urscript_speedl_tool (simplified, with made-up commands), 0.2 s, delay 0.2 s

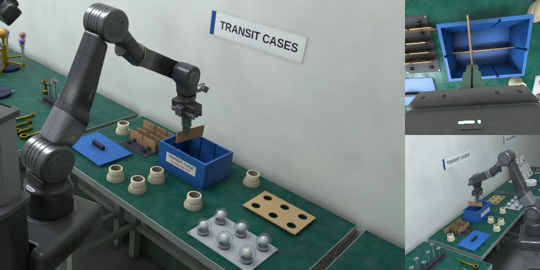R 23 758 1579, 8 99 9, 75 0 -66, 2. Base. Camera 1729, 5 44 90, 99 -11 0

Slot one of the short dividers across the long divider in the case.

speedl(in_tool([-0.004, 0.000, 0.032, 0.00, 0.00, 0.00]), a=5)
rq_move(255)
set_base([0.000, 0.000, 0.00])
